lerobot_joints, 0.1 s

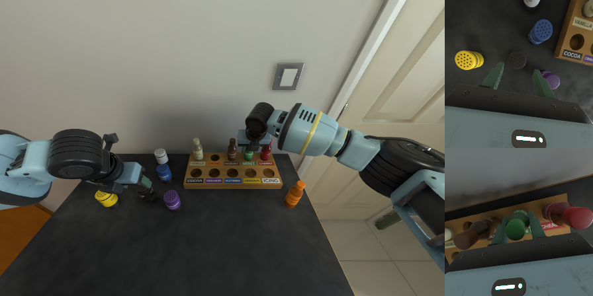R joints 105 22 -85 78 66 -79 58, 639 -111 928, 34 0 -94, 0 -100 -1, 37. L joints 109 63 -87 131 70 -84 69, 444 263 967, 34 1 -94, 0 -100 0, 61. Torso joints 434. Base. Head 0 42. Camera 182 0 1352, 74 0 -67, 0 -100 0
{"right_j1.pos": 105.3, "right_j2.pos": 22.1, "right_j3.pos": -85.0, "right_j4.pos": 78.5, "right_j5.pos": 65.6, "right_j6.pos": -79.1, "right_j7.pos": 57.8, "right_grip.pos": 34, "left_j1.pos": 109.4, "left_j2.pos": 63.3, "left_j3.pos": -86.5, "left_j4.pos": 131.4, "left_j5.pos": 70.1, "left_j6.pos": -84.1, "left_j7.pos": 68.8, "left_grip.pos": 56, "t1.pos": 434.3, "forward.pos": 0.0, "left.pos": 0.0, "turn_left.pos": 0.0, "pan.pos": 0.1, "tilt.pos": 42.0}

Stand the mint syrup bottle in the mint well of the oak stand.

{"right_j1.pos": 105.3, "right_j2.pos": 22.1, "right_j3.pos": -85.0, "right_j4.pos": 78.5, "right_j5.pos": 65.6, "right_j6.pos": -79.1, "right_j7.pos": 57.8, "right_grip.pos": 48, "left_j1.pos": 109.4, "left_j2.pos": 63.3, "left_j3.pos": -86.5, "left_j4.pos": 131.4, "left_j5.pos": 70.1, "left_j6.pos": -84.1, "left_j7.pos": 68.9, "left_grip.pos": 56, "t1.pos": 434.3, "forward.pos": -0.2, "left.pos": 0.0, "turn_left.pos": 0.0, "pan.pos": 0.2, "tilt.pos": 42.0}
